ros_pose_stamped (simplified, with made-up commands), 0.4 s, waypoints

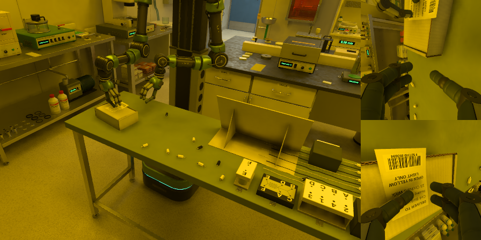R 498 -117 941, 6 52 -85, 10 84 53, 26, tips 0 -21 145, 12 23 147, -12 23 146. L 401 25 979, 78 -10 -62, -61 7 -79, 28, tips 0 23 145, 12 -22 147, -12 -22 147. Base. Camera 1369 829 1608, -74 -43 -52, -53 85 4
right_pose: {position: {x: 0.4978, y: -0.1166, z: 0.9411}, orientation: {x: 0.055, y: 0.960, z: 0.274, w: 0.016}}
right_gripper: {position: 0.0265}
right_thumb: {thumb_x: 0.0000, thumb_y: -0.0206, thumb_z: 0.1447}
right_index: {index_x: 0.0115, index_y: 0.0234, index_z: 0.1471}
right_middle: {middle_x: -0.0115, middle_y: 0.0226, middle_z: 0.1462}
left_pose: {position: {x: 0.4006, y: 0.0247, z: 0.9794}, orientation: {x: -0.597, y: 0.672, z: -0.330, w: 0.288}}
left_gripper: {position: 0.0281}
left_thumb: {thumb_x: 0.0000, thumb_y: 0.0234, thumb_z: 0.1453}
left_index: {index_x: 0.0115, index_y: -0.0216, index_z: 0.1468}
left_middle: {middle_x: -0.0115, middle_y: -0.0218, middle_z: 0.1467}
base: {forward: 0.0000, left: 0.0000, turn_left: 0.000}

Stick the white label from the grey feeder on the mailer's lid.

right_pose: {position: {x: 0.4745, y: -0.1117, z: 0.9541}, orientation: {x: 0.055, y: 0.960, z: 0.276, w: 0.016}}
right_gripper: {position: 0.0310}
right_thumb: {thumb_x: 0.0000, thumb_y: -0.0248, thumb_z: 0.1460}
right_index: {index_x: 0.0115, index_y: 0.0233, index_z: 0.1472}
right_middle: {middle_x: -0.0115, middle_y: 0.0230, middle_z: 0.1463}
left_pose: {position: {x: 0.4001, y: 0.0781, z: 0.9997}, orientation: {x: -0.597, y: 0.671, z: -0.331, w: 0.290}}
left_gripper: {position: 0.0278}
left_thumb: {thumb_x: 0.0000, thumb_y: 0.0234, thumb_z: 0.1454}
left_index: {index_x: 0.0115, index_y: -0.0213, index_z: 0.1467}
left_middle: {middle_x: -0.0115, middle_y: -0.0222, middle_z: 0.1468}
base: {forward: 0.0000, left: 0.0003, turn_left: 0.000}
